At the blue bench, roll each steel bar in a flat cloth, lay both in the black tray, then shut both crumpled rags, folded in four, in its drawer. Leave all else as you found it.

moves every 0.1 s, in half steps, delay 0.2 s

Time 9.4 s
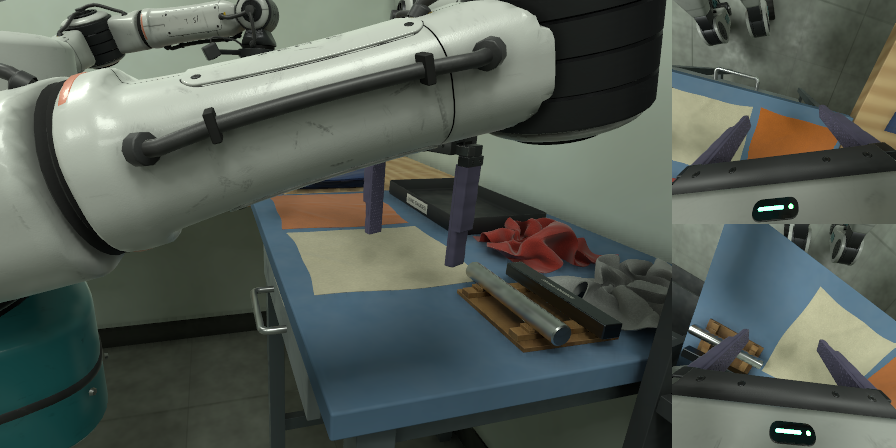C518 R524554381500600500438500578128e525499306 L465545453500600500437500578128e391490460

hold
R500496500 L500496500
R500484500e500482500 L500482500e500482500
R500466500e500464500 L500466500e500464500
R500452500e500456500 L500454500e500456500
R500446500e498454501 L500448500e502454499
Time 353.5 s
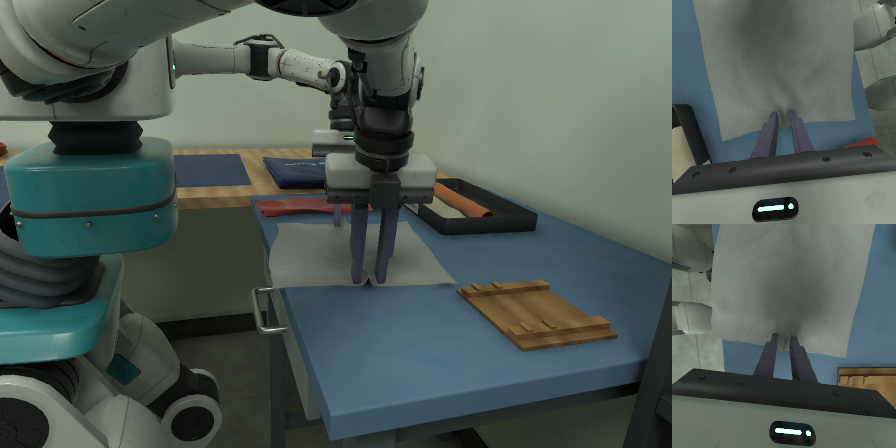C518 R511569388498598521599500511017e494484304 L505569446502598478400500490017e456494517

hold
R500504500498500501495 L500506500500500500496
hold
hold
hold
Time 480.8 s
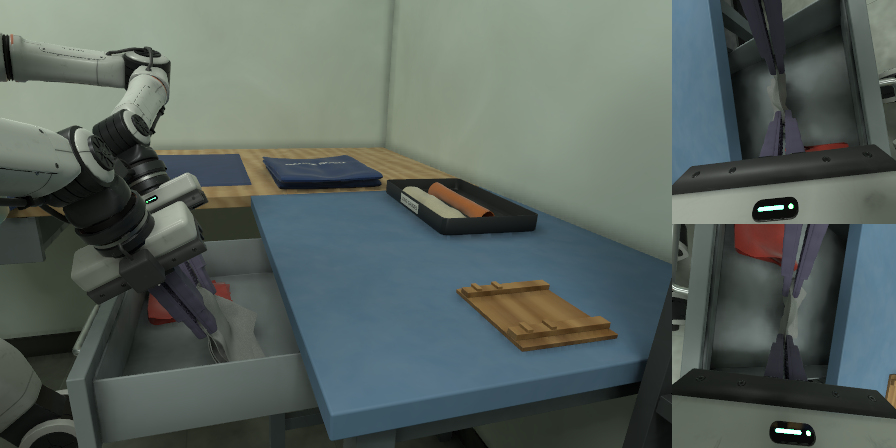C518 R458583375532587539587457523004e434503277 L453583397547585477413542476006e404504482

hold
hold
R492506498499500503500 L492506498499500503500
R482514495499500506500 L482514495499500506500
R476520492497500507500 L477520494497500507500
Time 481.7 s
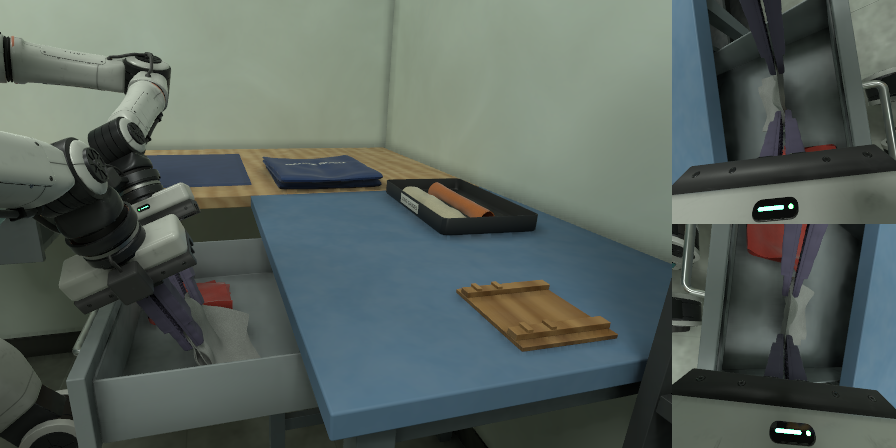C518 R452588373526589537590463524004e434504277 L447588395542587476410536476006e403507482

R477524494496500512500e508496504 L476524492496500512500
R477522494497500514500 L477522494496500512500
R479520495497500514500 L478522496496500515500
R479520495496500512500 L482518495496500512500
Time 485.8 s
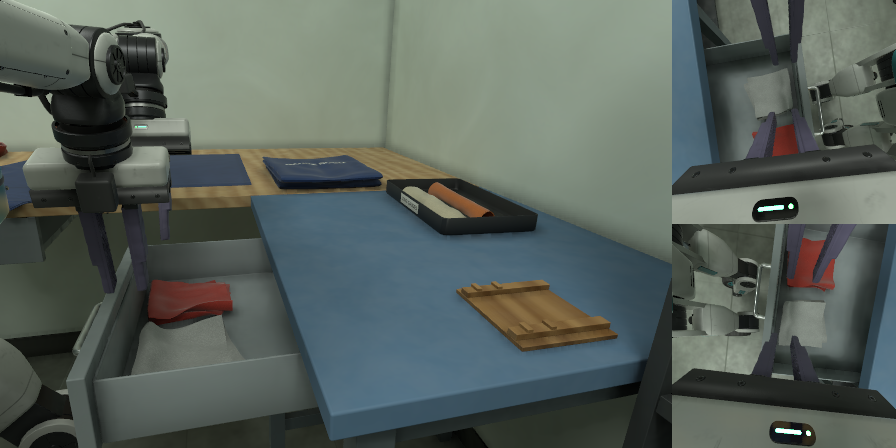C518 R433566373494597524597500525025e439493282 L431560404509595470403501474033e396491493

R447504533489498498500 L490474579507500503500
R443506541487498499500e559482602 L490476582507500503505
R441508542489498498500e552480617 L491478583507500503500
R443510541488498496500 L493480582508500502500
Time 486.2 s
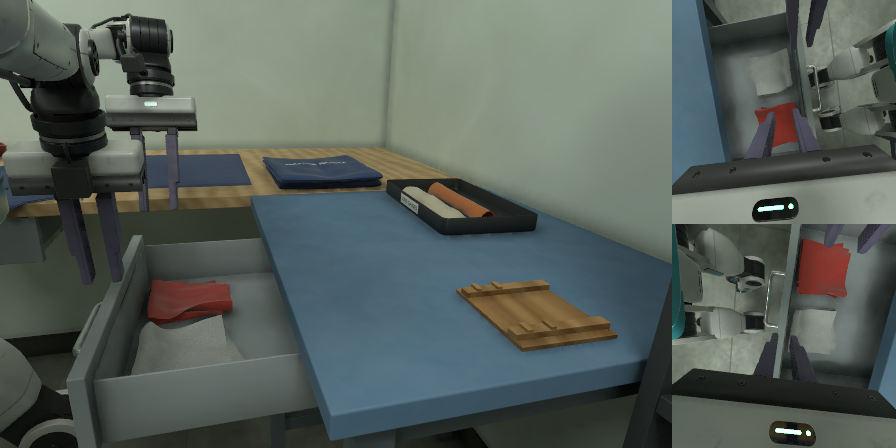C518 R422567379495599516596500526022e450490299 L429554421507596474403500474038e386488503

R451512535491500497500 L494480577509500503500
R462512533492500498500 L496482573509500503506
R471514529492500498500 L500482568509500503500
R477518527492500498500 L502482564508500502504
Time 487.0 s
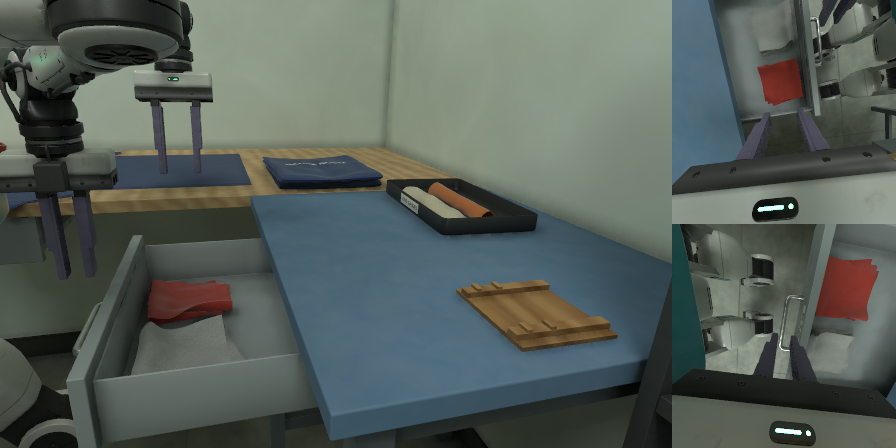C518 R408574392500600501596500528022e458491338 L429546451504599485403500475048e371484512

R496538505 L505490533506500501500e494494502
R498544501 L504494524504500499503e494496502
R500544500 L503494519503500501500
R500536500 L503496515
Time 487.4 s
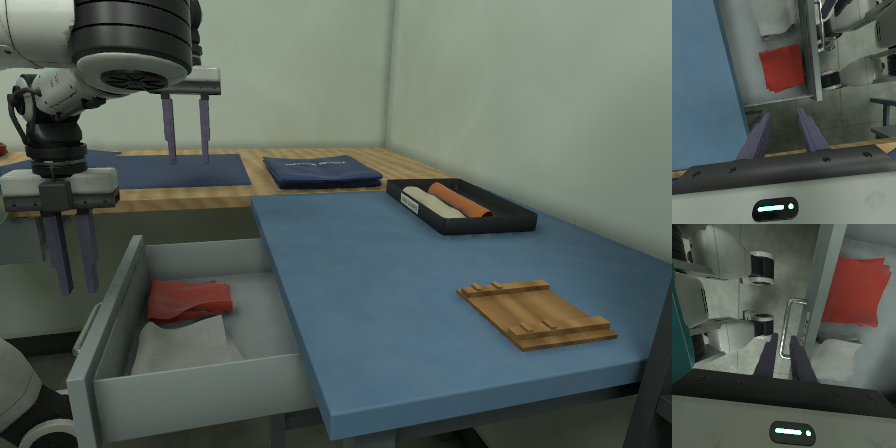C518 R407583394500600500596500528022e458496342 L430544459503599489403500475048e370482513

R500520500 L503498508
R500508500
L500500500
hold
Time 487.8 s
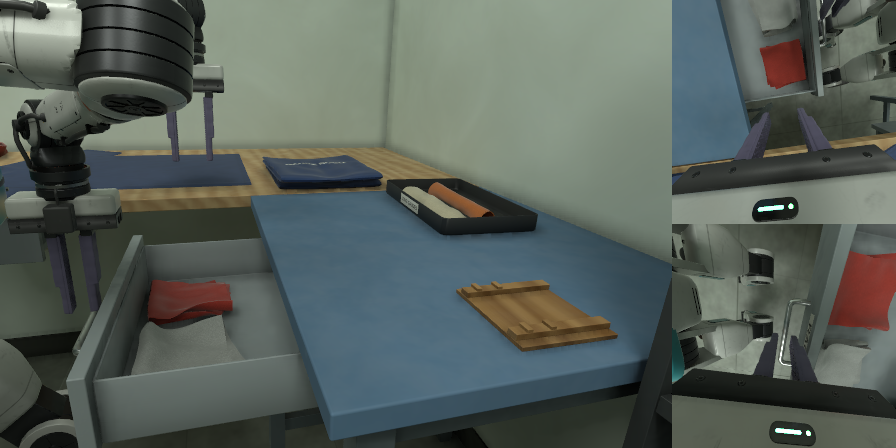C518 R407588394500600500596500528022e458500342 L430543461502599489403500475051e369482513

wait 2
R502478499500500500494e500478500
R502456499500500500488
R502448499
R503452498500500500491
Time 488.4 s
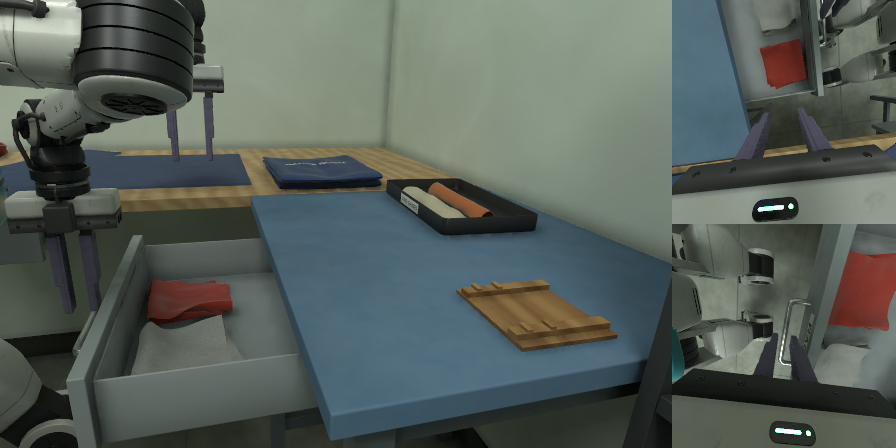C518 R407584394500600500596500528022e458496342 L431543461503599489403500475051e369482513

R516462499498500501500
R532472500498500504495
R547480505499500506500
R557488505499500506500
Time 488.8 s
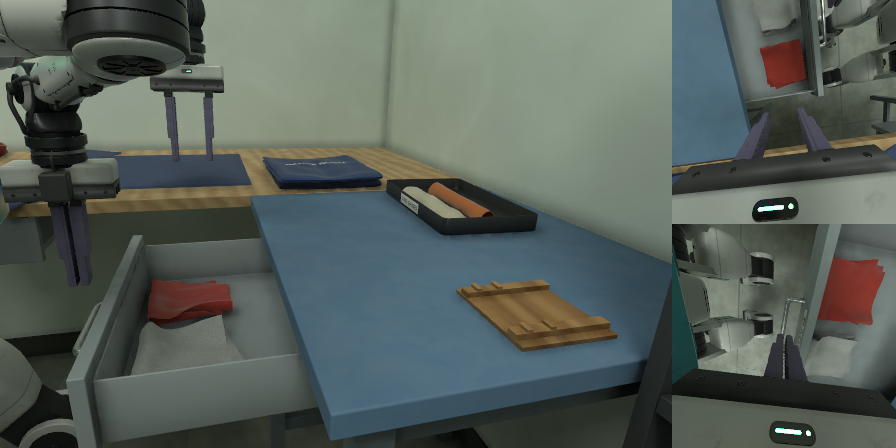C518 R410575393500600500596500528000e458491337 L430543461503599489403500475051e369482513

R565500507498500504500
R566512509498500504500
R558524507498500504500
R547534505499500503500
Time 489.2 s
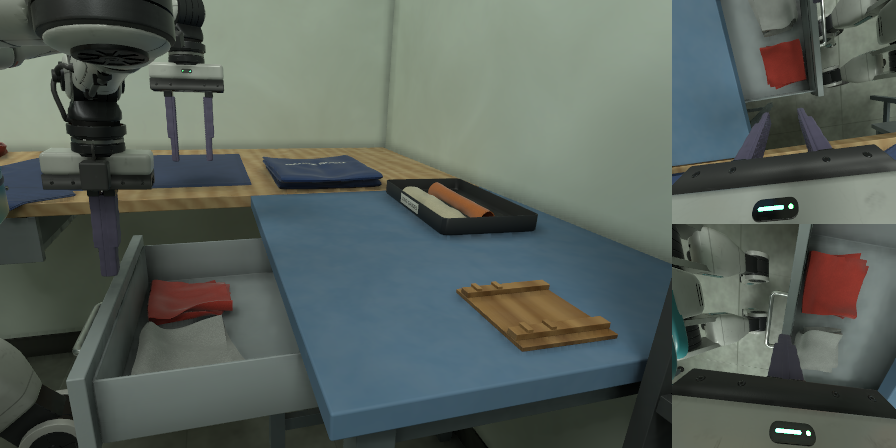C518 R422573395495600499596505528000e458491329 L430543461503599489403500475051e369482513

R528544503
R514552500
R507554500
R503552498e500520507
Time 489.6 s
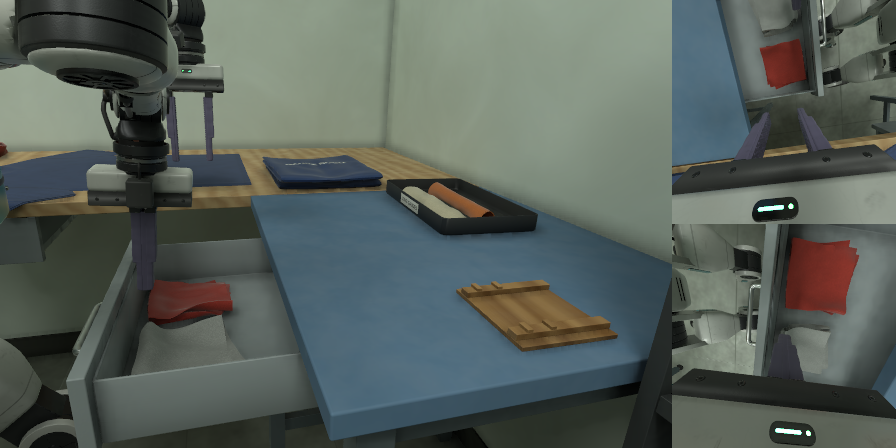C518 R431582395493600498596507528000e458497328 L430543461503599489403500475051e369482513

R500544500
R500532500
R497526499
R499524498
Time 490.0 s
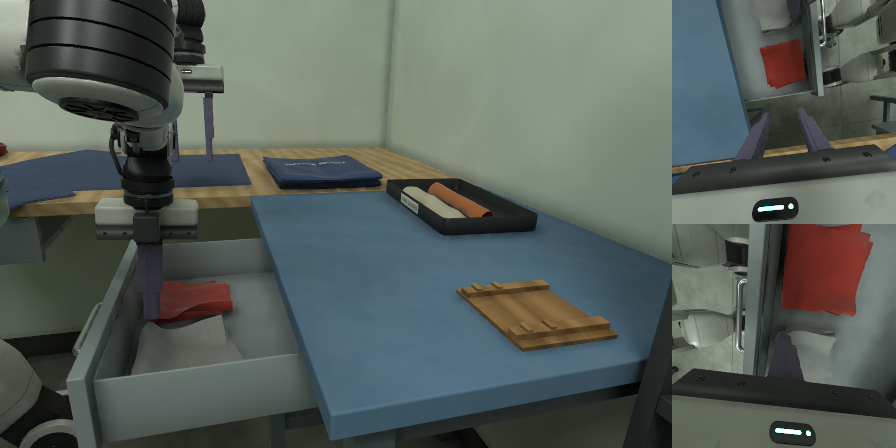C518 R431592396493600498596507528000e458501329 L430543461502599489403500475051e369483513

R498522501
R500518500
R499512498
R499508498
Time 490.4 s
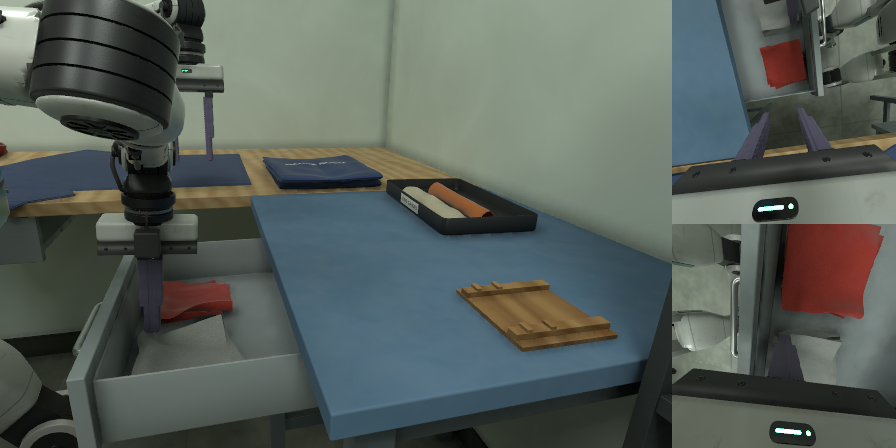C518 R431598395494600498596507528000e458504330 L430543461503599489403500475051e369483513

R500504500
hold
hold
R500494500
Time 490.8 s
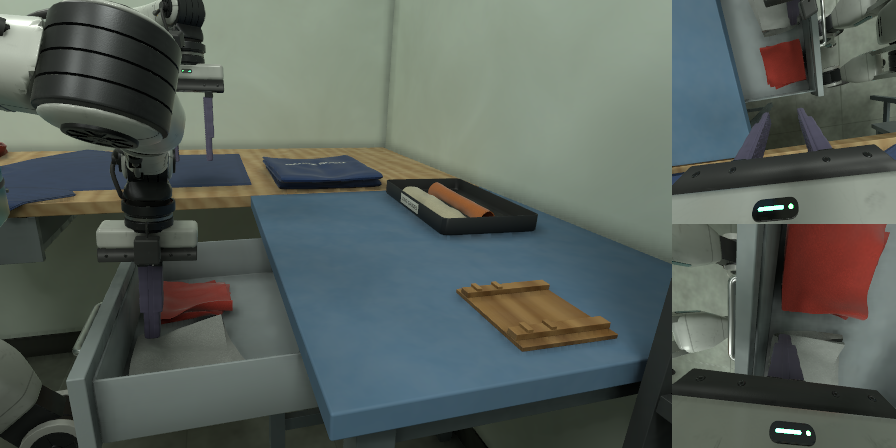C518 R431599395494600498596507528000e458505330 L430543461503599489403500475051e369483513

R500488500
R500484500
R500480500
R500476500
R500470500
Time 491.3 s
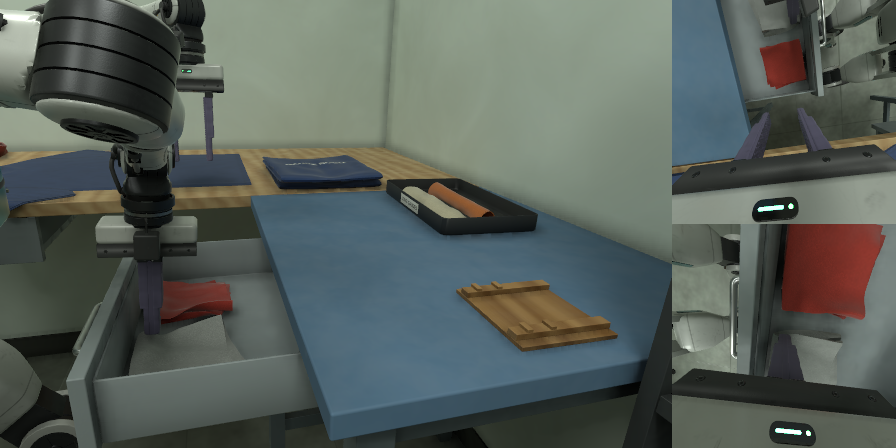C518 R431595395494600498596507528000e458503329 L430543461503599489403500475051e369483513

R498458501
R496446501498500501510
R497438502500500500507
R491438501500500500510
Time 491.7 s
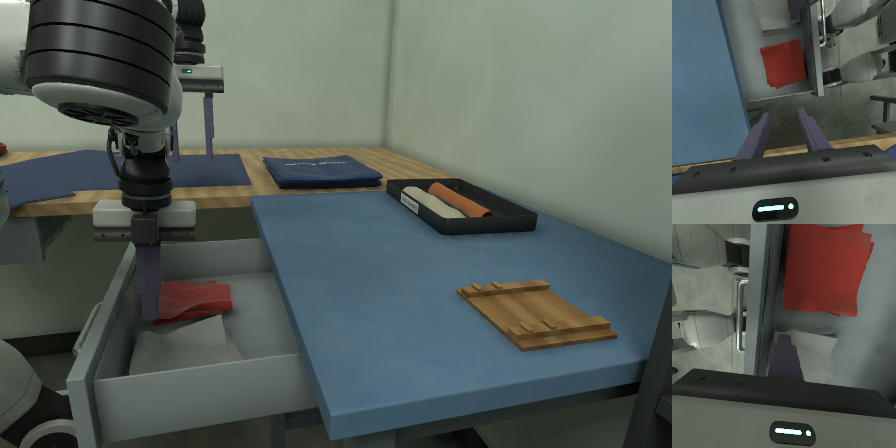C518 R431588395494600498596507528000e458498328 L430543461503599489403500475051e369483513

R477450498
R462462497501500497516
R448474494e499476520
R439482493501500494515
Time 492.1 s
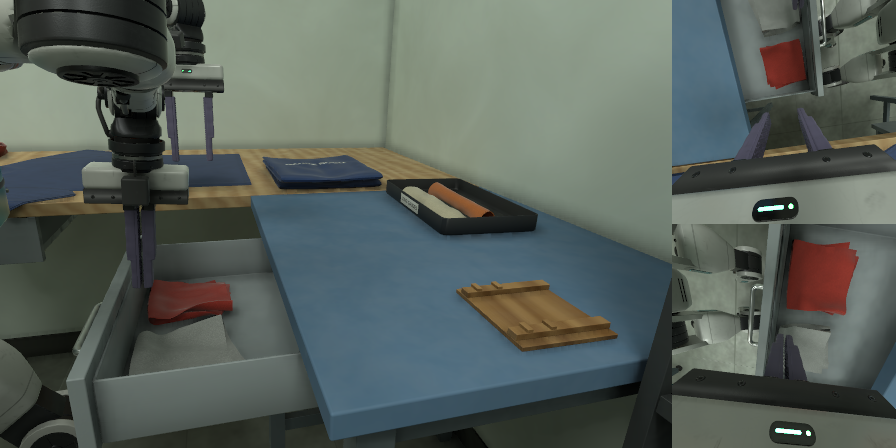C518 R427576395494600499596506527004e458492328 L430543461502599489403500475051e369483513

R438496494501500494500
R442510496502500496500
R450520497501500497500
R460528498501500497500
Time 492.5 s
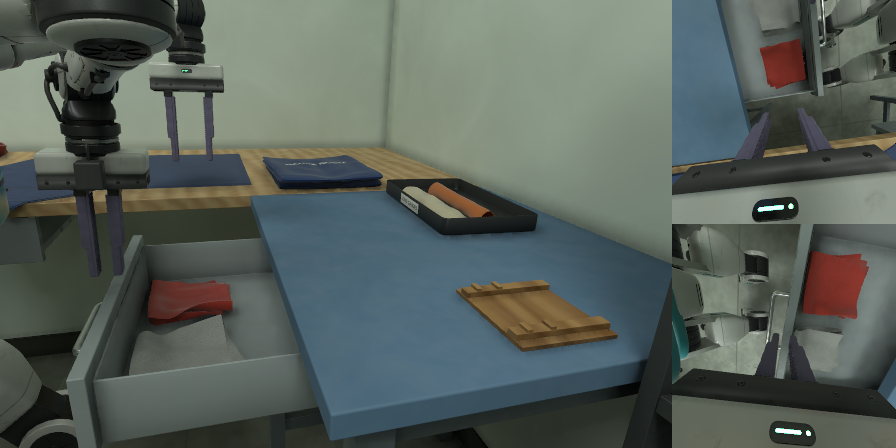C518 R414573394498600500596502528019e458490336 L430543461502599489403500475051e369482513

R478540500
R493550500500500500503
R498552501
R500546500
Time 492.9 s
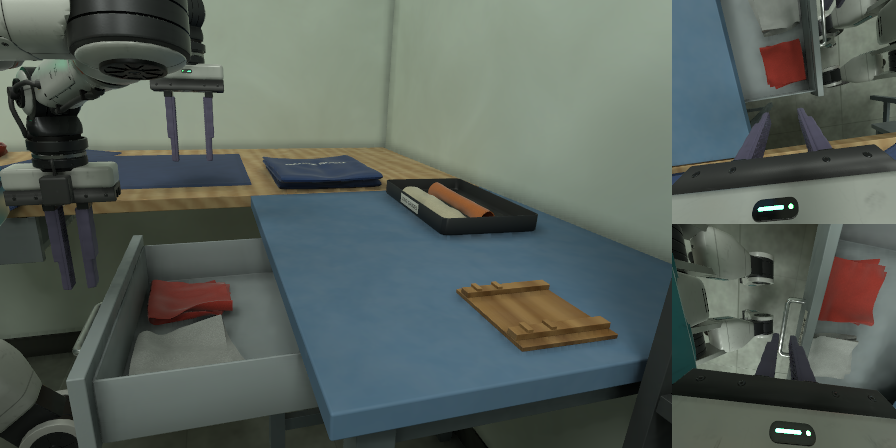C518 R407581394500600500596500528019e458496342 L430543461503599489403500475051e369482513

R500528500
R500510500500500500503
hold
hold
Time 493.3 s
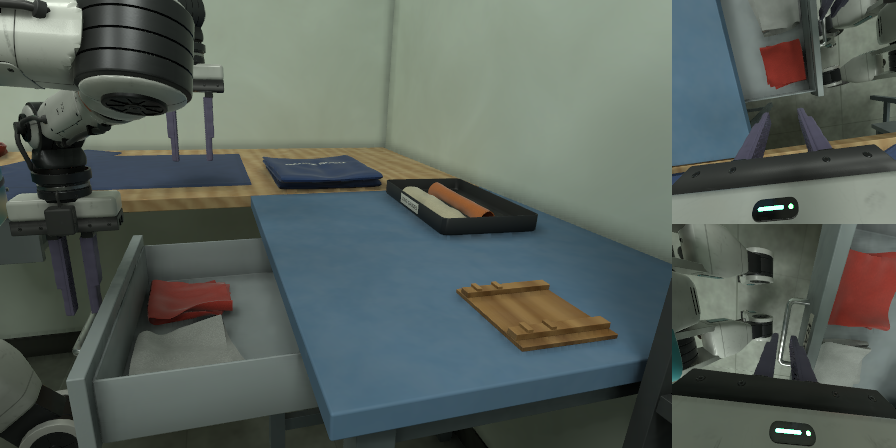C518 R407589394500600500596500528022e458500343 L430543461503599489403500475051e369482513

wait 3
R500512500
R500524500
R500534500
R500536500
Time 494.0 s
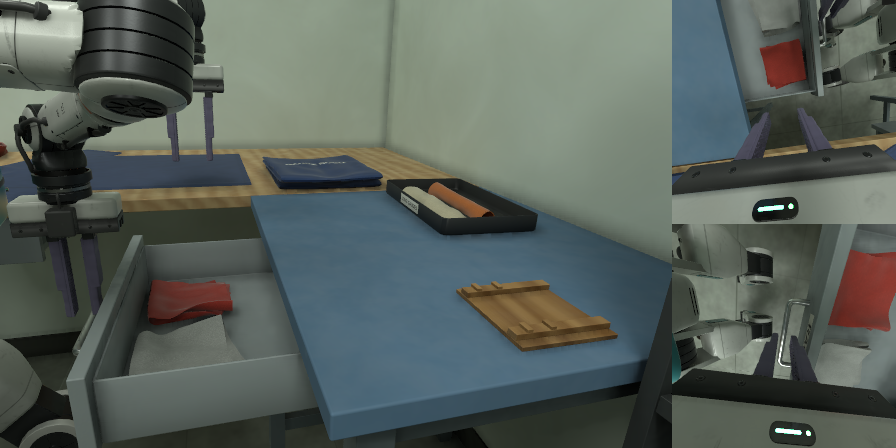C518 R407590394500600500596500528022e458502343 L430543461503599489403500475051e369482513

R500530500
R500522500
hold
hold
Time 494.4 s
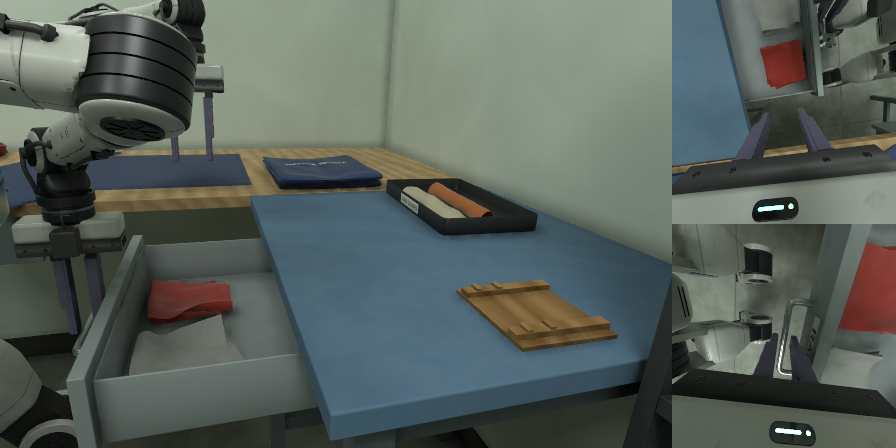C518 R407597394500600500596500528022e457506344 L430543461503599489403500475051e369482513

R500500500
R500500500500500500478e502496499
Re501494502
hold
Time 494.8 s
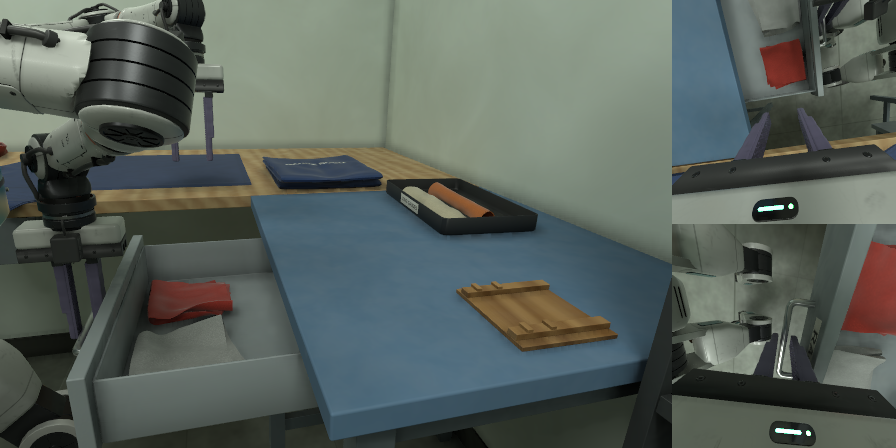C518 R407598394500600500596500528022e457506344 L430543461503599489403500475051e369482513

hold
hold
hold
hold
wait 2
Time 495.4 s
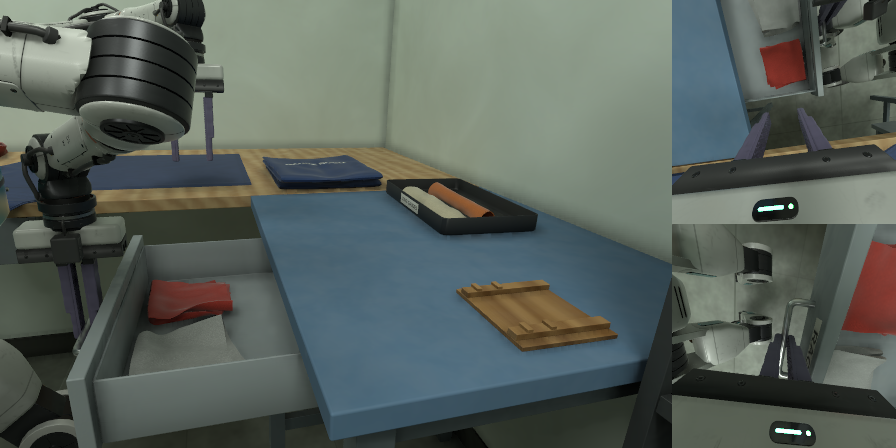C518 R407598394500600500596500528012e457506344 L430543461503599489403500475051e369482513

hold
R508500502
R518500505502500499500
R527500508501500497500
R533500509502500496500
R538500510503500493500
R545500513502500492500
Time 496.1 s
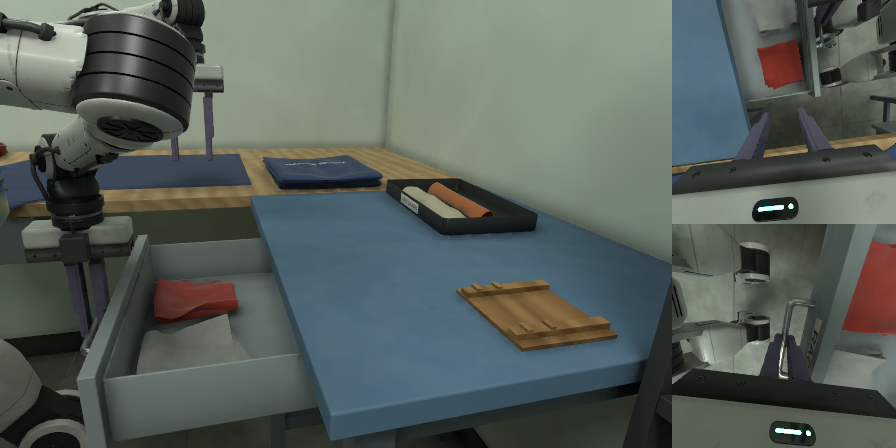C518 R412598395501600500596499527012e458505342 L430543461503599489403500475051e369482513

R551500514503500491500
R554500516504500488500
R557500517503500486500
R560500517503500486500e501482502
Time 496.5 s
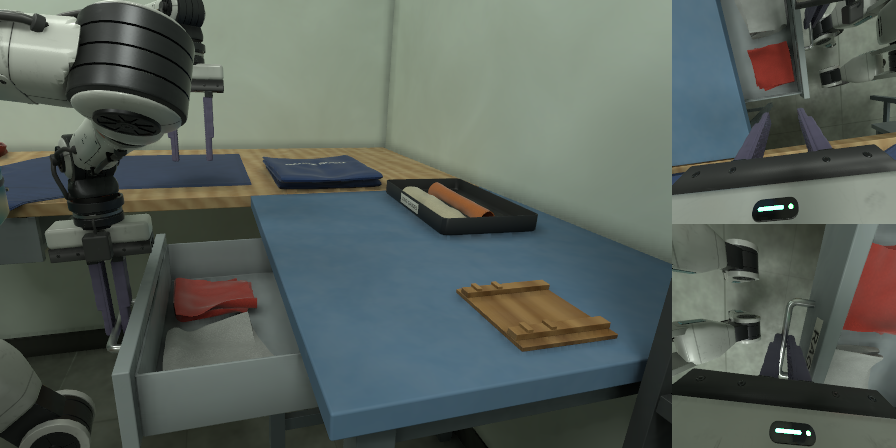C518 R422598398506600502596493527012e458503340 L430543461503599489403500475051e369482513

R560500517504500488500
R558500519505500487500
R556500518505500487500
R557500517504500488500
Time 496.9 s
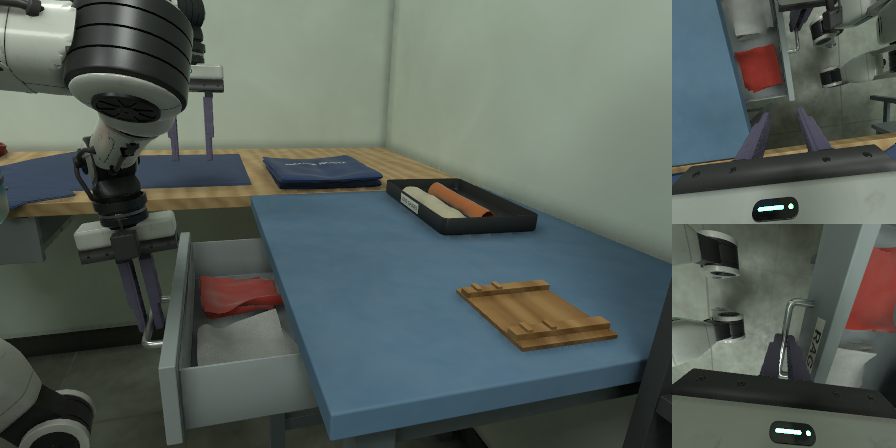C518 R432598401513599503595486527012e458501340 L430543461503599489403500475051e369482513

R558500519504500488500
R558498519504500488500
R556498518504500488500
R556498518504500488500
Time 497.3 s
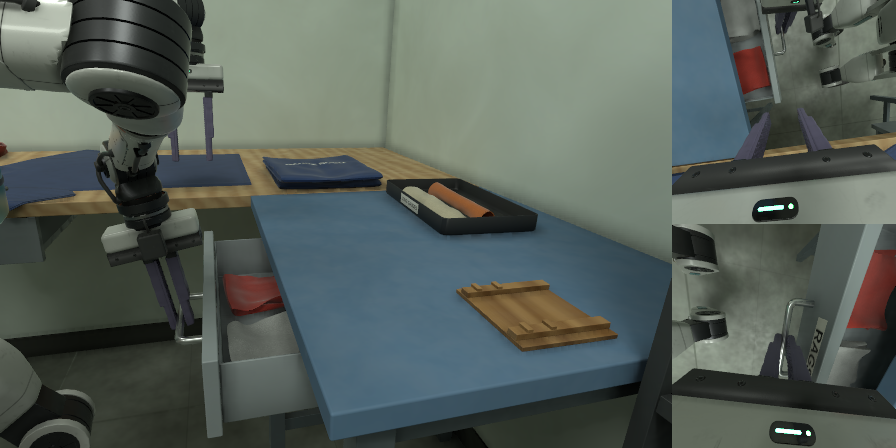C518 R443598404520598505594479527012e458500339 L430543461503599489403500475051e369482513

R553498517504500488500
R550498517505500489500
R544498516503500491500
R542498515e500492507
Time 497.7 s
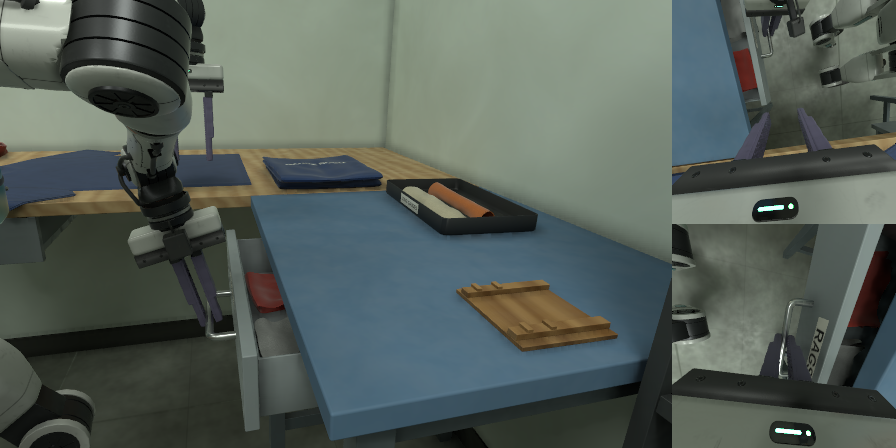C518 R453598406527596507592473526012e458500339 L430543461503599489403500475051e369482513

R542498515503500493500
R542498515503500493500
R539498515503500493500
R533498514503500493500
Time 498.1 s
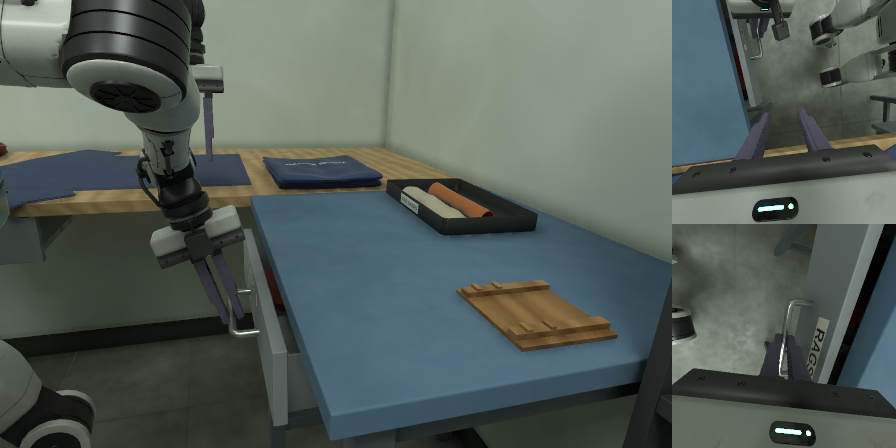C518 R462598409530595507591469526012e458499339 L430543461503599489403500475051e369483513

R527498511
R521498510502500496500
R513498508
hold
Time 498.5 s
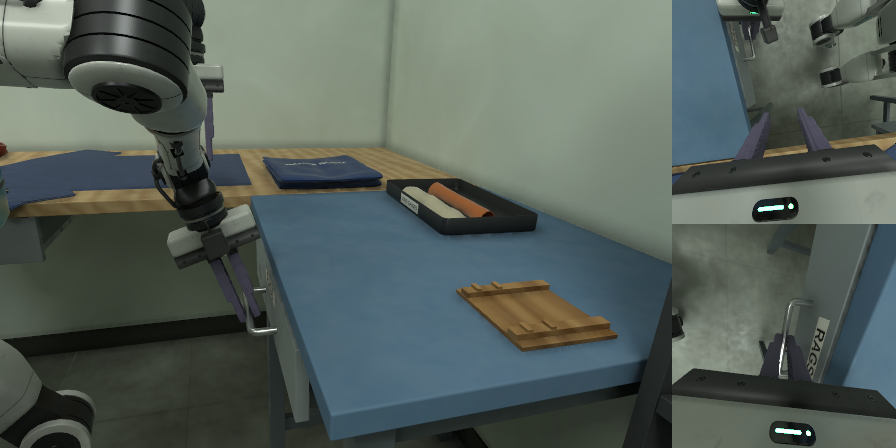C518 R466598410532594508591467526012e458499340 L430543461503599489403500475051e369483513

R503498505
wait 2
R508500504
R512500507
R513500505
R513500505
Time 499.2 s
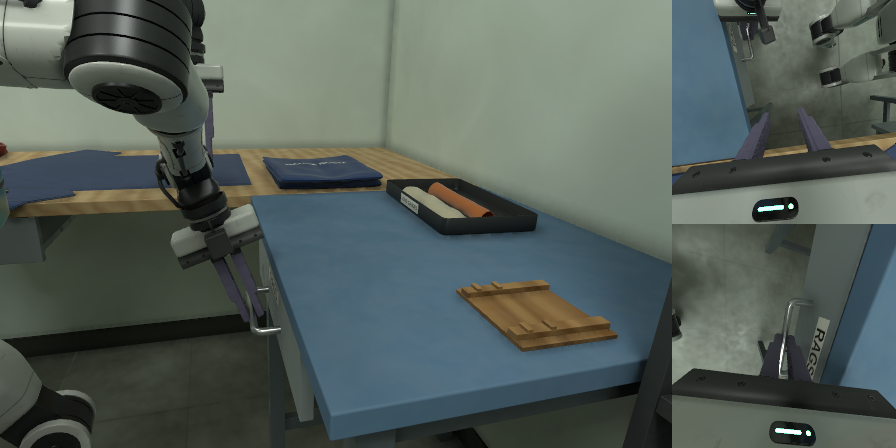C518 R468598410532594508591467526012e458499340 L430543461503599489403500475051e369483513

R513500505
R512500504
R512500504
R513500505
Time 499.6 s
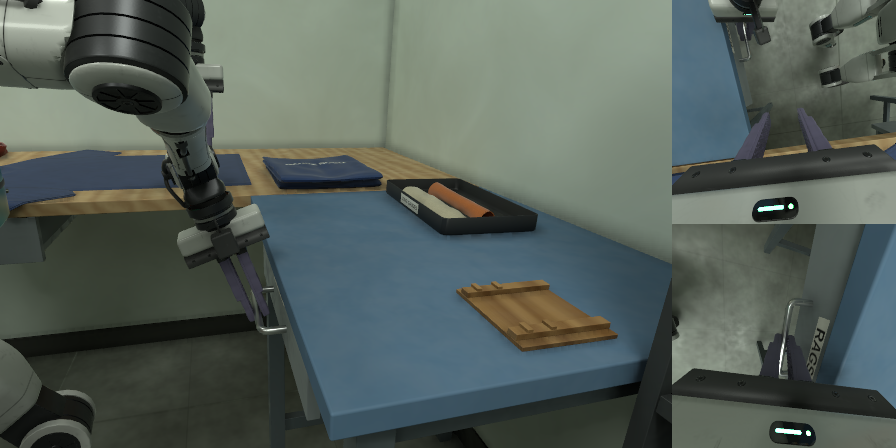C518 R469598411532594508591467526012e458499340 L430543461503599489403500475051e369483513

hold
hold
R511500505502500496510
R508500502502500496512
R507500503
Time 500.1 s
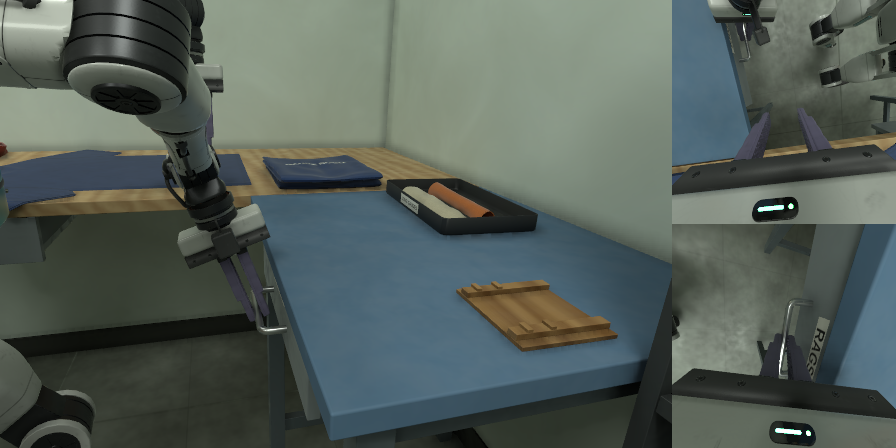C518 R469598411532594508591467526012e458499340 L430543461503599489403500475051e369483513

R504500502
hold
R497498499
R496488498
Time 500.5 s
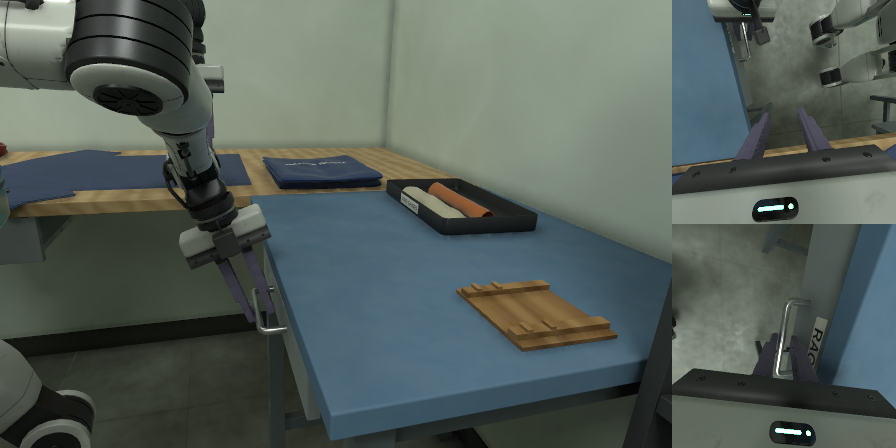C518 R470598411533594509590466526024e458499340 L430543461503599489403500475051e369483513

R492474498
R485458496
R479448495499500503504
R474444491498500504500e499460488
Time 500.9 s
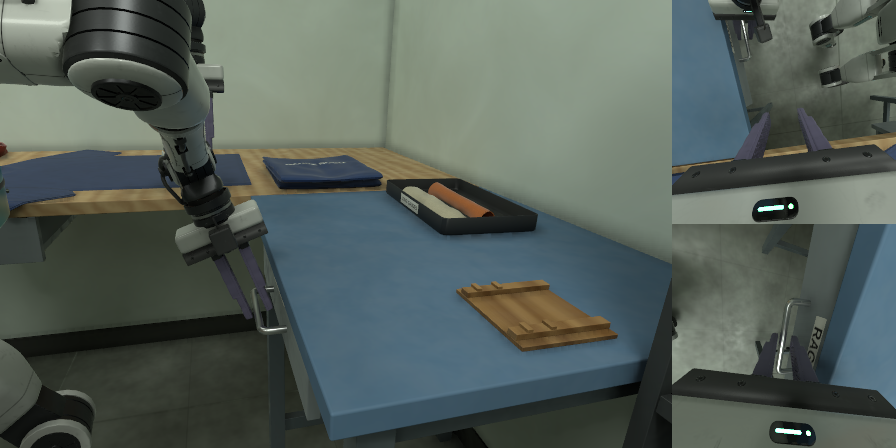C518 R468594411534594509590465525024e458496338 L430543461503599489403500475051e369483513

R467444486497500507510e498458487
R459442482498500511500
R457440479496500515513
R459438479495500513500
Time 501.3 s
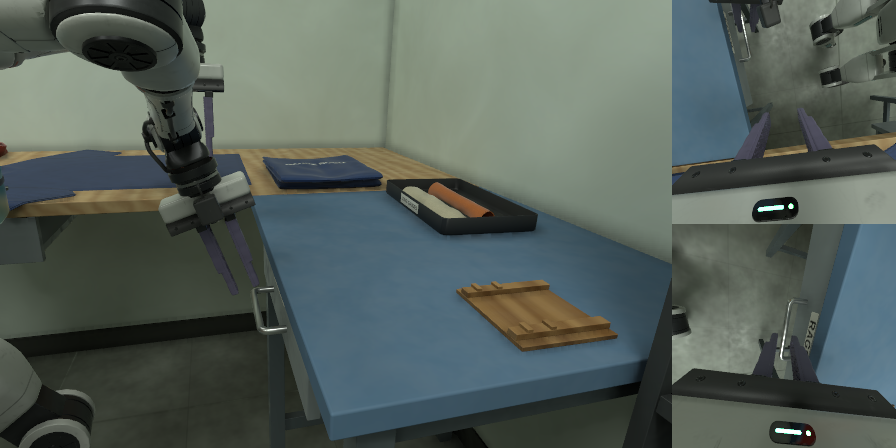C518 R462582408530595508591469526034e458488335 L430543461503599489403500475051e369482513

R460438476495500513508
R460436474496500515500
R461436471496500515508
R465440470496500512500
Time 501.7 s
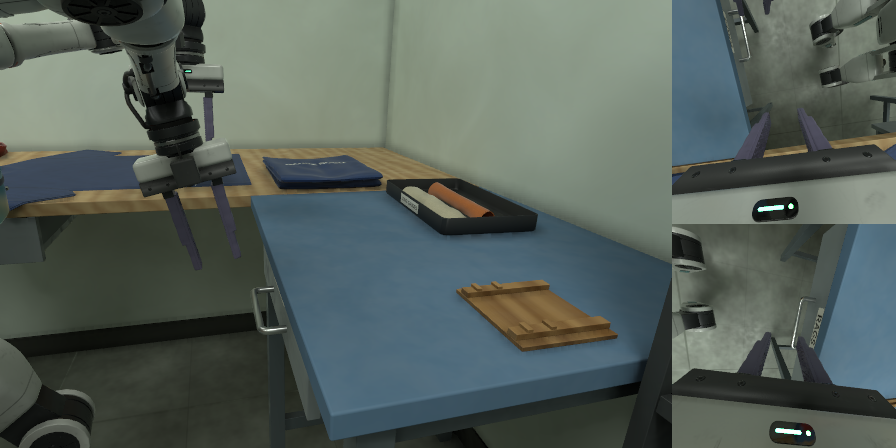C518 R453568403520598505594479527048e457481329 L430543461502599489403500475051e369482513

R469444472496500512504
R473454477495500511500
R482466483496500508500
R490482492498500504500
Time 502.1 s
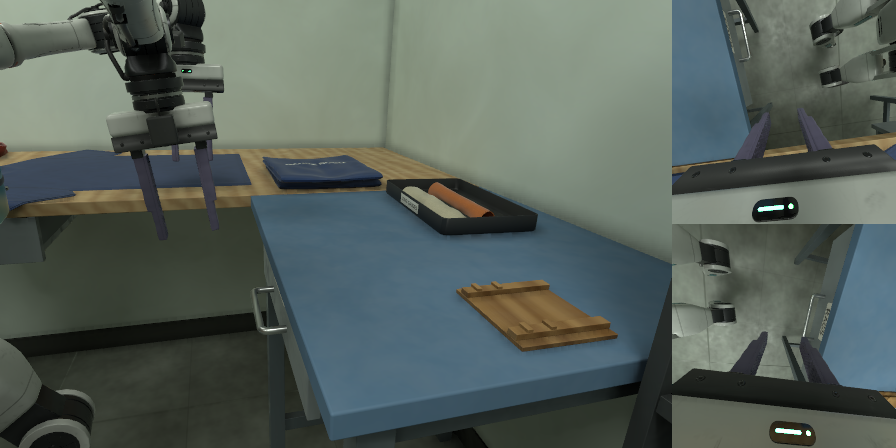C518 R446555397511599503596488527060e455476323 L430543461503599489403500475051e369482513

hold
hold
hold
hold
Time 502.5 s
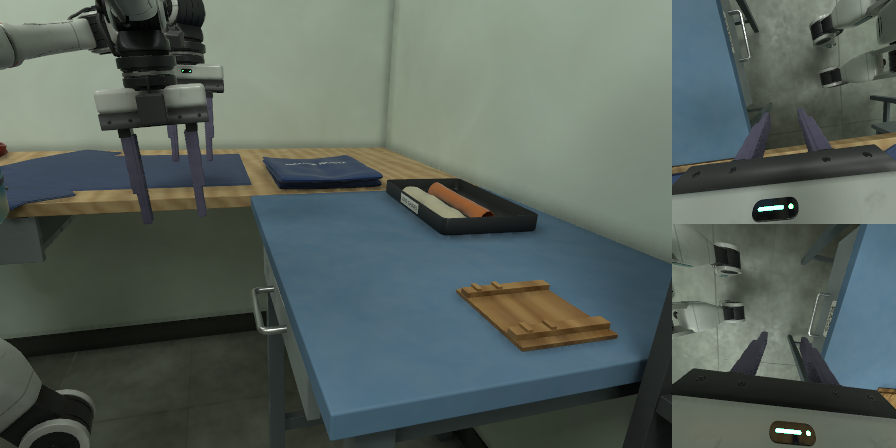C518 R443552396509600502596491527060e454475322 L430543461503599489403500475051e369482513

hold
hold
hold
hold
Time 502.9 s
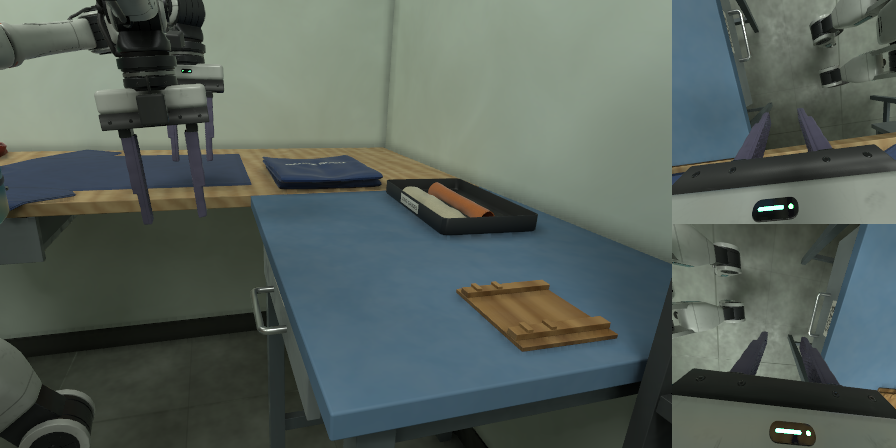C518 R443552396509600502596491527060e454475322 L430543461503599489403500475051e369482513

hold
hold
hold
hold
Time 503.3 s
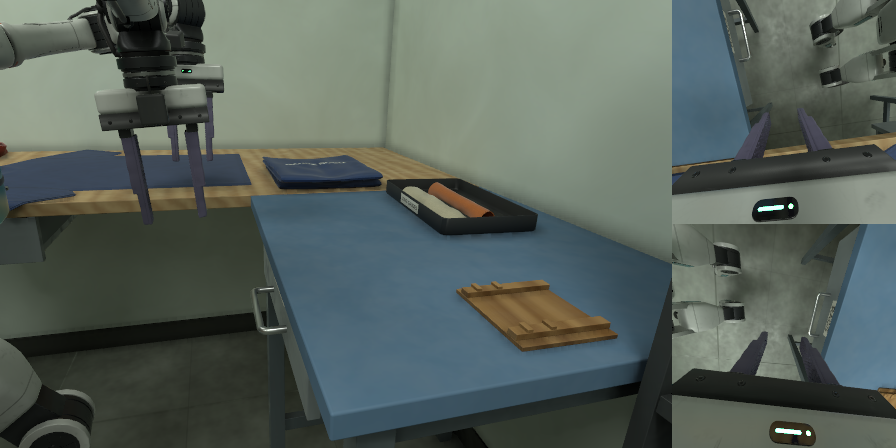C518 R443552396509600502596491527060e454475322 L430543461503599489403500475051e369482513

done
